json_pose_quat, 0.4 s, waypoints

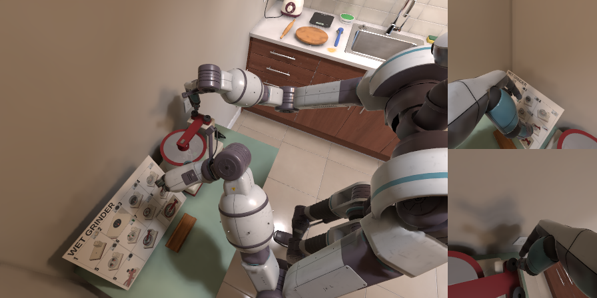R 740 -185 293, -1 -2 -100, 75 -67 1, 0, tips 21 46 153, 24 72 155, 9 54 93. L 636 213 365, 49 -30 -82, -55 -84 -2, 45, tips 21 -13 153, 21 -103 155, 9 -54 93. Base. Camera 384 512 1030, 16 -56 -81, -94 -34 4
{"right": {"position": [0.740, -0.185, 0.293], "rotation": [0.009, 0.913, 0.409, -0.011], "gripper": 0.000, "thumb": [0.021, 0.046, 0.153], "index": [0.024, 0.072, 0.155], "middle": [0.009, 0.054, 0.093]}, "left": {"position": [0.636, 0.213, 0.365], "rotation": [0.076, 0.913, -0.277, 0.291], "gripper": 0.045, "thumb": [0.021, -0.013, 0.153], "index": [0.021, -0.103, 0.155], "middle": [0.009, -0.054, 0.093]}, "base": [0.000, 0.000, 0.000]}

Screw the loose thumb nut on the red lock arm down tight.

{"right": {"position": [0.740, -0.185, 0.294], "rotation": [0.008, 0.908, 0.418, -0.009], "gripper": 0.022, "thumb": [0.021, 0.027, 0.153], "index": [0.021, 0.089, 0.155]}, "left": {"thumb": [0.022, -0.013, 0.153], "index": [0.022, -0.102, 0.155]}}
